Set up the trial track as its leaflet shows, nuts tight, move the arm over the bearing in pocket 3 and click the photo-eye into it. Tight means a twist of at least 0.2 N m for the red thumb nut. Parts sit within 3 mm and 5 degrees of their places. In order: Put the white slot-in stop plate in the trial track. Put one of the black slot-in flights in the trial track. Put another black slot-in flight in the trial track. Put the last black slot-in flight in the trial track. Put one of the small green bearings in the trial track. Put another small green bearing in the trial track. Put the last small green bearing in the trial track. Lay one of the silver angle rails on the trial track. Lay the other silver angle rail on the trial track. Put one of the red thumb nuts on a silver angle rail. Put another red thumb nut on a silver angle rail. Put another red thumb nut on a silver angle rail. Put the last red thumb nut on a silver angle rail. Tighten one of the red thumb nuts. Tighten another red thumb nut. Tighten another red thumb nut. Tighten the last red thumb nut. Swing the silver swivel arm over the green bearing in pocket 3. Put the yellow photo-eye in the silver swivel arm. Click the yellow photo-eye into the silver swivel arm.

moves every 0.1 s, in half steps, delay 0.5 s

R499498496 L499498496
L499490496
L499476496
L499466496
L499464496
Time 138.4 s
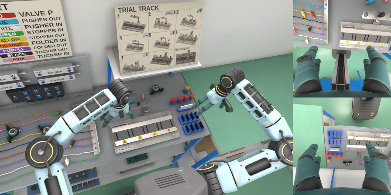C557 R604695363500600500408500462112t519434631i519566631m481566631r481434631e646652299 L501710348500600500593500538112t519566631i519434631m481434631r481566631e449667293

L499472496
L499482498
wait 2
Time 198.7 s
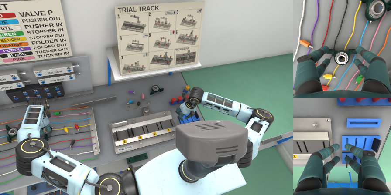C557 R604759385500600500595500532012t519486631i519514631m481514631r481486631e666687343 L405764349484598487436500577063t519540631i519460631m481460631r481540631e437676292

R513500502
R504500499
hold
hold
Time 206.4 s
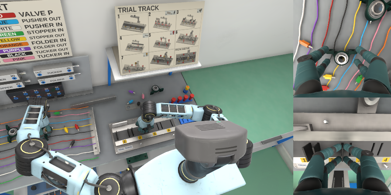C557 R538766362502600499594499533005t519490630i519512630m481511631r481490631e614710359 L405764349484598487436500577063t519540631i519460631m481460631r481540631e437676292

Rt500498501i500501501m500501500
hold
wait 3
R504498499
hold
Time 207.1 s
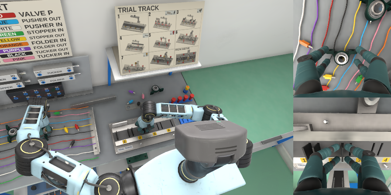C557 R538766362502600499594499533012t519486631i519514631m481514631r481487631e614710359 L405764349484598487436500577063t519540631i519460631m481460631r481540631e437676292

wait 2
R504482499
R506464500
R517436501
R537420503
R571434506
R606460507500502500500
R631492507
R644510507e635480463
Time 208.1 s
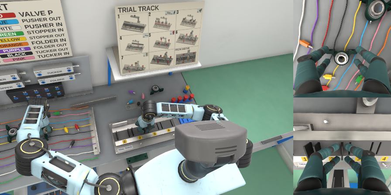C557 R539761362502600500594499533012t519486631i519514631m481514631r481487631e615709360 L405764349484598487436500577063t519540631i519460631m481460631r481540631e437676292

R646518508
R646522508500500500500
R647524510
R646524508
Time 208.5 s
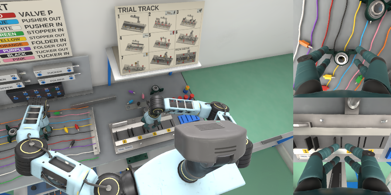C557 R552753363501600500595499532012t519486631i519514631m481514631r481487631e629705360 L405764350484598487436500577063t519540631i519460631m481460631r481540631e437676292

R644522509498502501500
R638522509
R621518508
R597514506
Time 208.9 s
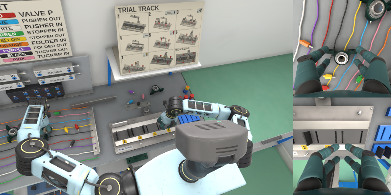C557 R572756365500600500595500532012t519486631i519514631m481514631r481487631e651699352 L405764349484598487436500577063t519540631i519460631m481460631r481540631e437676292

R562508503
R534504501
hold
hold
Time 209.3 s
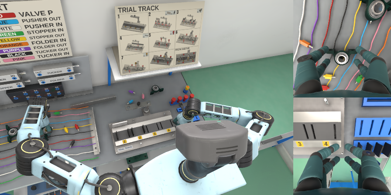C557 R597760367499600500595501531012t519486631i519514631m481514631r481487631e667688340 L405764349484598487436500577063t519540631i519460631m481460631r481540631e437676292

hold
hold
R499506498502500499500
R500512500
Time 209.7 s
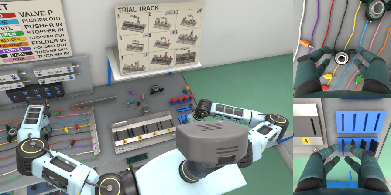C557 R605761368499600500595501531012t519486631i519514631m481514631r481487631e671683336 L405764349484598487436500577063t519540631i519460631m481460631r481540631e437676292

R500520500
R502524499
R501526497
R501526497
R501520497
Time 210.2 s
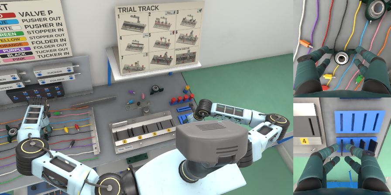C557 R605763368500600500595500531012t519486631i519514631m481514631r481487631e671683336 L405764349484598487436500577063t519540631i519460631m481460631r481540631e437676292

hold
hold
hold
hold
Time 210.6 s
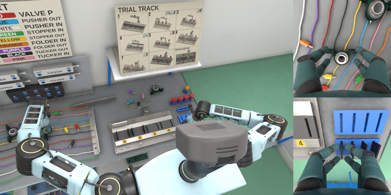C557 R605766368500600500595500531012t519486631i519514631m481514631r481487631e670685337 L405764350484598487436500577063t519540631i519460631m481460631r481540631e437676292

Rt500505500i500494500m500495500r500504500
hold
Rt500505500i500494500m500495500
Rt500505500i500494500m500495500r500504501
Rt500501500i500499500m500495500r500504501
Rt500502500i500497499m500499500r500501500
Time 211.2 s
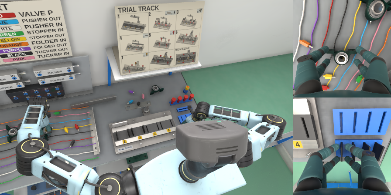C557 R605768368500600500595500531010t519487631i519513631m481513631r481487631e670686337 L405764349484598487436500577063t519540631i519460631m481460631r481540631e437676292

Rt500512494i500481490m500484491r500516491
Rt500522487i500467478m500470479r500530479
Rt500528481i500460468m500462469r500537470
Rt500526482m500463470
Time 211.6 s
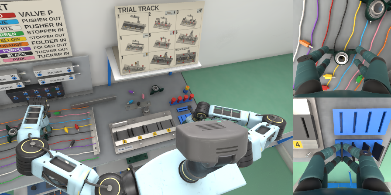C557 R605768368500600500595500531001t519491632i519509632m481508632r481491632e670685337 L405764349484598487436500577063t519540631i519460631m481460631r481540631e437676292

R501492497r500536472
R501478497t500525483i500461468
R484468497
R454462496
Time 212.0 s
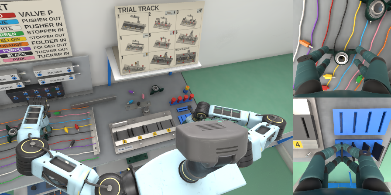C557 R605768368500600500595500531000t519493631i519507631m481507630r481493630e670686337 L405764350484598487436500577063t519540631i519460631m481460631r481540631e437676292

R420468493
R390480492
R370490490
R360498492
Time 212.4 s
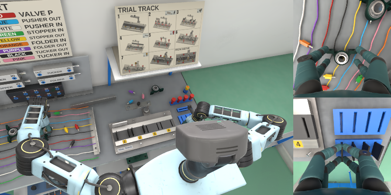C557 R605766368500600500595500531000t519494630i519507631m481506630r481493630e671685337 L405764350484598487436500577063t519540631i519460631m481460631r481540631e437676292

R357498489
R357500489
R359500488
R361498489
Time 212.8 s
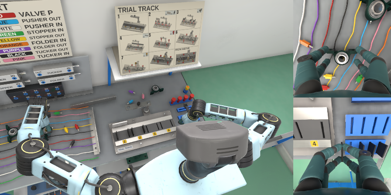C557 R593762367500600500595500531000t519494630i519507631m481506630r481493630e662694344 L405764349484598487436500577063t519540631i519460631m481460631r481540631e437676292

R372498490
R391498490
R423500492
R456498496
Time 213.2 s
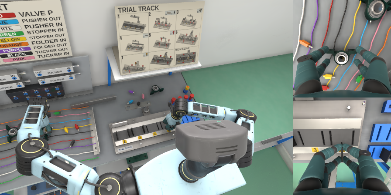C557 R570762366500600500595500531000t519494630i519507631m481506630r481493630e642706354 L405764350484598487436500577063t519540631i519460631m481460631r481540631e437676292

hold
R497498499
hold
hold
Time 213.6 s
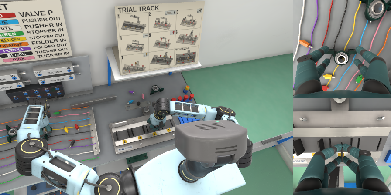C557 R548762364501600500595499531000t519494630i519507631m481506630r481493630e624710358 L405764350484598487436500577063t519540631i519460631m481460631r481540631e437676292

R495504497503500495500
R489506497503498491500
R489508497
R495508497
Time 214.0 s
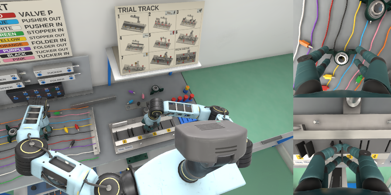C557 R546762364500600500595500531000t519494630i519507631m481506630r481493630e622710358 L405764349484598487436500577063t519540631i519460631m481460631r481540631e437676292

R499510498501500497500
R503512497t500525484r500536471
R503514497
R502516499
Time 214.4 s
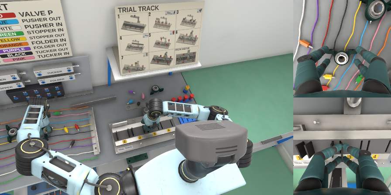C557 R544762364504600501595496532000t519494630i519507631m481506630r481493630e619710358 L405764349484598487436500577063t519540631i519460631m481460631r481540631e437676292

hold
hold
hold
hold
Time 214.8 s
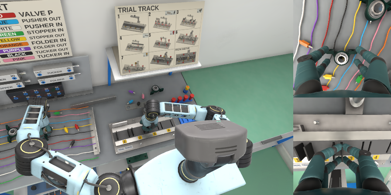C557 R544764363505600502595495532000t519494630i519507631m481506630r481493630e618711358 L405764349484598487436500577063t519540631i519460631m481460631r481540631e437676292

Rt500513493i500477486m500479487r500520488
Rt501500500i500501500m500501500r500501500
Rt500498500i500502500m500502500r500498500
Rt500496500i500504500m500504500r500496500
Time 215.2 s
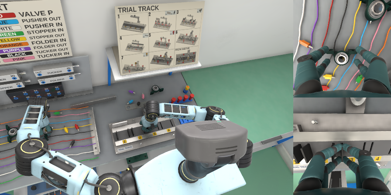C557 R544766363505600502595495532000t519494630i519507631m481506630r481493630e618711358 L405764349484598487436500577063t519540631i519460631m481460631r481540631e437676292

Rt500496500r500495500
Rt500496500i500502499r500496500
Rm500501500r500496501
Rt500496501i500501500r500496501
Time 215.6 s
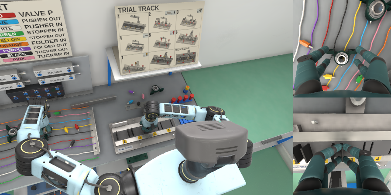C557 R544766364505600502595495532001t519492630i519510632m481509631r481492630e618711358 L405764349484598487436500577063t519540631i519460631m481460631r481540631e437676292

Rt500496501r500495501
Rt500496501
Rt500495501r500495501
hold
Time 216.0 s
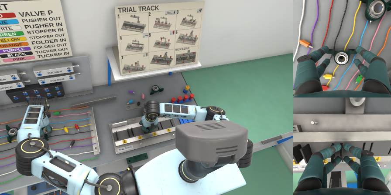C557 R544766364505600502595495532006t519490629i519512631m481512631r481490630e618711358 L405764350484598487436500577063t519540631i519460631m481460631r481540631e437676292

Rt500495502r500495502
Rr500495502
R499498496r500494502
R499484496
R499466496
R501438497
R512418498t499500500i500501500m500501500r500499500
R549430501t500502500r500502500
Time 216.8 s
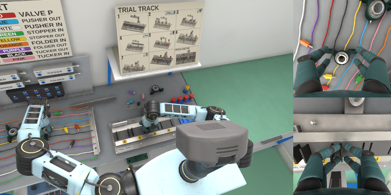C557 R545766364505600502595495531008t519488630i519513631m481512631r481488630e618711358 L405764350484598487436500577063t519540631i519460631m481460631r481540631e437676292

R586456505499500503500m500502500r500503500
R617486510t500501500i500501500r500502500
R630506510
R634516510498500501500
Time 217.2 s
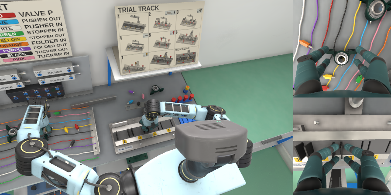C557 R544758364505600502595495532012t519485631i519513631m481512631r481484631e618709359 L405764349484598487436500577063t519540631i519460631m481460631r481540631e437676292

R635520508498500501500
R634520510
R634520510499502503500
R634520510
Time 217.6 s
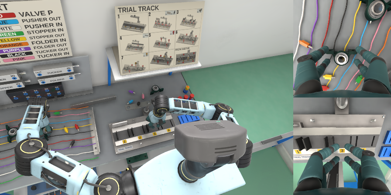C557 R559753365503600502595497532011t518486631i519514631m481514631r481486631e634705358 L405764350484598487436500577063t519540631i519460631m481460631r481540631e437676292

R633520508
R632520509498500501500
R625518509499500503500
R610514508
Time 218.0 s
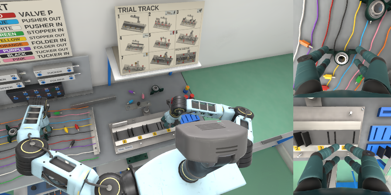C557 R580757367502600501595498531011t518487631i519514631m481514631r481486631e654698350 L405764349484598487436500577063t519540631i519460631m481460631r481540631e437676292

R589512506
R558506504
R530504501
hold
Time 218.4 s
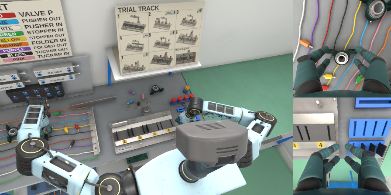C557 R601760369500600501595499531011t518487631i519514631m481514631r481486631e669686339 L405764349484598487436500577063t519540631i519460631m481460631r481540631e437676292

hold
hold
hold
hold
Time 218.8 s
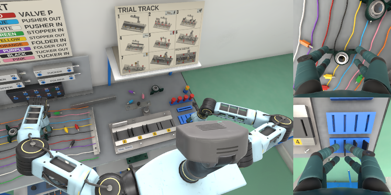C557 R612761370500600500595500531011t518487631i519514631m481514631r481486631e674678333 L405764349484598487436500577063t519540631i519460631m481460631r481540631e437676292

hold
R499500498
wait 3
R499512498
R499522498498500501500
R501532497
R501534496
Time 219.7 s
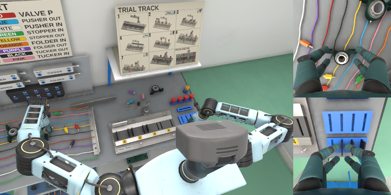C557 R613762370500600500595500531011t518487631i519514631m481514631r481486631e674678333 L405764350484598487436500577063t519540631i519460631m481460631r481540631e437676292

R501526497
hold
hold
hold
R501500497
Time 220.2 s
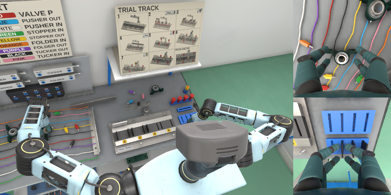C557 R612765370500600500595500531011t518487631i519514631m481514631r481486631e673681334 L405764350484598487436500577063t519540631i519460631m481460631r481540631e437676292

hold
Rt500505500i500494500m500495500r500505500
hold
Rt500505500i500494500r500505500
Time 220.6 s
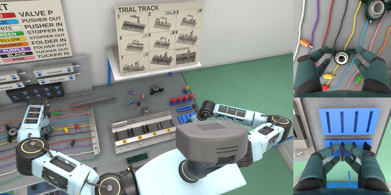C557 R612768370500600499595500531011t518487631i519514631m481514631r481486631e673682334 L405764349484598487436500577063t519540631i519460631m481460631r481540631e437676292

Rt500505500i500494500m500495500r500505500
R501492497t500501500i500499500m500495500r500505500
R501478497t500505498i500491496m500493497r500507497
R487466498t500516491i500475485m500478487r500523486
R461460498t500525484i500463473m500466474r500535474
R430464498t500527482i500461469m500463470r500537470
